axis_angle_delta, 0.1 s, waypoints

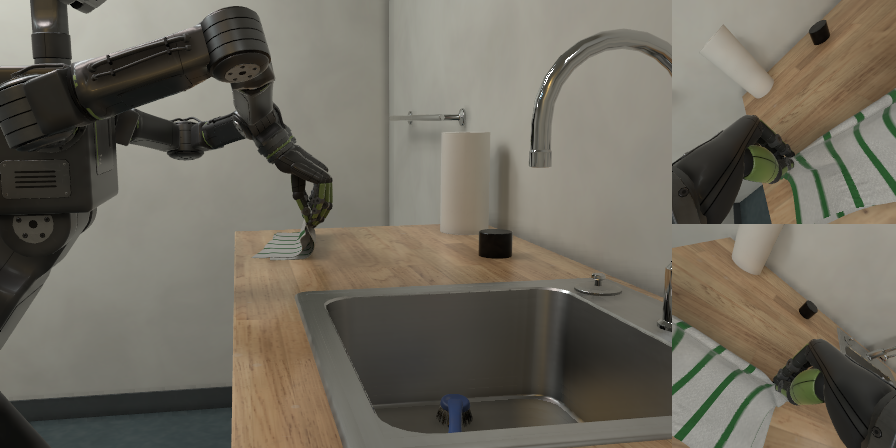R 479 10 982, 0 0 -100, 99 -11 0, 0, tips 14 43 124, 22 50 126, 4 50 126, -13 47 122, -27 49 110. L 501 238 983, -1 -1 -100, -99 11 1, 0, tips 15 -40 124, 22 -51 126, 5 -48 125, -12 -47 122, -28 -49 109. Camera 341 -1313 1174, 14 98 -15, 99 -14 -1

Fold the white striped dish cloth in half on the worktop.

right position: 1.6 -0.2 -1.6; rotation: 0.02 -0.15 -0.99 1.8; thumb: 0.8 4.1 -2.6; index: -0.3 -2.5 -1.3; middle: 0.1 -1.4 -0.8; little: 0.0 0.1 0.0
left position: 1.5 -0.3 -1.6; rotation: 0.02 -0.13 -0.99 1.6; thumb: 0.7 -4.2 -2.6; index: -0.4 2.7 -1.4; middle: 0.0 1.1 -0.7; ring: 0.0 -0.1 0.0; little: 0.0 0.0 0.0
